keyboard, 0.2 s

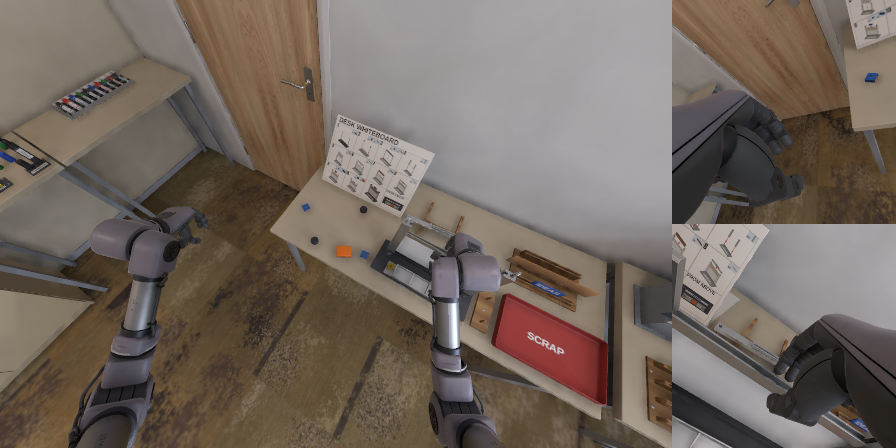R 347 659 234, 2 100 7, 52 -6 85, 22, tips 15 28 124, 22 66 125, 5 66 125, -11 40 64, -27 38 58. L -401 599 278, 0 100 1, 0 1 -100, 33, tips 15 -22 124, 23 -71 126, 5 -71 126, -11 -40 66, -27 -38 59. Base. Head 0 63. Camera 885, 0 89 45, 100 0 0

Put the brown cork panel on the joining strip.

R> r7 x1 little 0 0 1
